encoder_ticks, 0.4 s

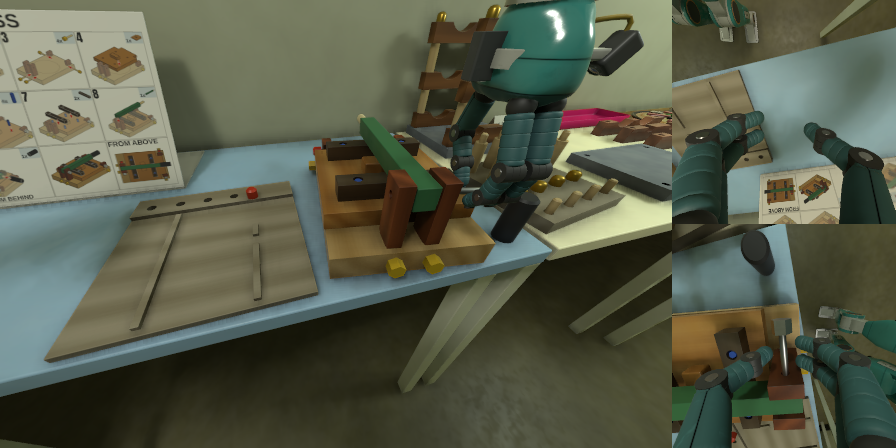R joints 92 59 -85 112 90 -77 -113, 416 -154 113, 0 -2 -100, -100 -9 0, 24, tips 0 -21 145, 12 20 147, -12 20 146. L joints 54 106 -51 129 -82 73 130, 324 378 161, 4 -1 -100, 1 100 -1, 44, tips 0 31 145, 12 -30 147, -12 -30 147. Torso joints 479. Base. Head 0 40. Camera 193 0 242, 77 0 -64, 0 -100 0
3100,2716,1080,3327,3074,1167,768,24,0,-21,145,12,20,147,-12,20,146,2668,3252,1473,3516,1115,2881,3533,44,0,31,145,12,-30,147,-12,-30,147,479,0,0,2048,2048,2503

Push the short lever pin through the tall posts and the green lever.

3106,2727,1086,3329,3085,1160,759,27,0,-22,145,12,21,146,-12,21,147,2668,3252,1473,3517,1115,2881,3533,44,0,31,146,12,-30,146,-12,-30,147,479,0,0,2048,2049,2503
